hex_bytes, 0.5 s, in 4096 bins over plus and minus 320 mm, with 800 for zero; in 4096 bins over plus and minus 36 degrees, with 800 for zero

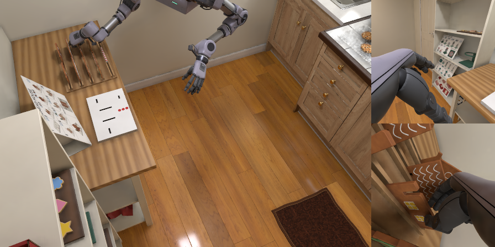R -718 1340 1607, -24 81 54, -91 0 -41, 17, tips 16 31 123, 22 63 125, 5 63 125, -11 40 66, -27 38 59. L -9 1181 1104, -62 72 -31, -18 25 95, 96, tips 15 12 123, 26 -105 124, 5 -106 125, -16 -106 122, -40 -102 103. Base. Camera 1425, -1 81 58, 100 1 0

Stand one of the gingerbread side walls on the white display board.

82A7FF83C7FB7DB806F177FC8068028037EE7FE8007EF800800802802800806805800800800800800800000800800800800800800800800800800800800800800800800800800
